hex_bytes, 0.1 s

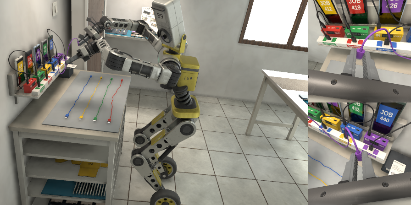R -410 496 1716, -69 62 -38, -59 -18 79, 11. L -408 531 1437, -80 52 -30, -10 37 92, 15. Base. Camera 792, 6 45 89, 99 -13 0

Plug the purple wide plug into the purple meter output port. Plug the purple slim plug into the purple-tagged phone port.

8677F47F17DD86E871F3184082D7EA82083771FEDC800800800
